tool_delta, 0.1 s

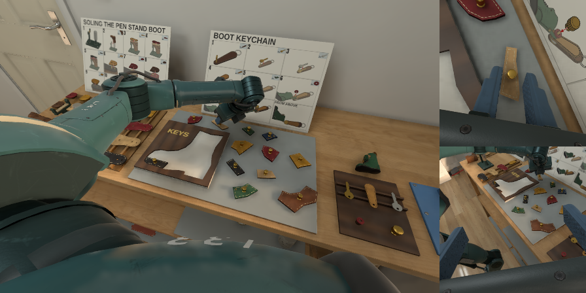R 354 132 18, -67 36 65, 69 -3 72, 110. L 8 454 557, -36 82 45, 79 1 62, 25. Base. Head 32 47. Camera 504, 0 73 68, 100 0 0

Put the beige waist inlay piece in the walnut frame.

R500500500 L500500517500500500500
